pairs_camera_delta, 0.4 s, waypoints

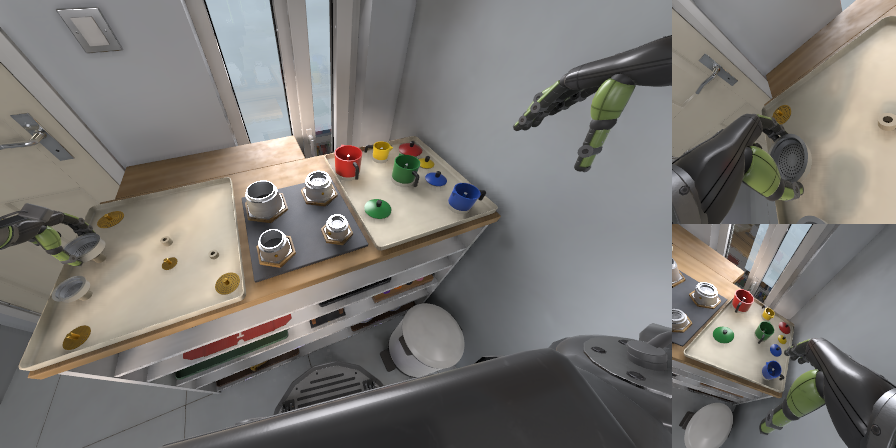R 335 -129 349, 0 64 77, -20 -75 62, 96, tips 15 -12 123, 21 106 124, 4 106 125, -13 107 122, -28 104 102. L -597 52 524, 1 62 78, 40 72 -57, 69, tips 15 -3 124, 24 -88 125, 6 -87 125, -9 -40 62, -21 -40 56. Base. Camera 500, 0 -64 -77

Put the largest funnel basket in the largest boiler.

R: position x=+0 y=+0 z=+0 rotation rx=+0.0 ry=+0.0 rz=+0.0 | L: position x=+0 y=-2 z=-3 grip=-15 thumb thumb_x=+0 thumb_y=-3 thumb_z=+0 index index_x=+0 index_y=+2 index_z=+0 middle middle_x=+0 middle_y=+0 middle_z=+0 ring ring_x=-1 ring_y=-1 ring_z=-1 little little_x=+0 little_y=+0 little_z=+0 | base forward=+0 left=+0 turn_left=+0.0
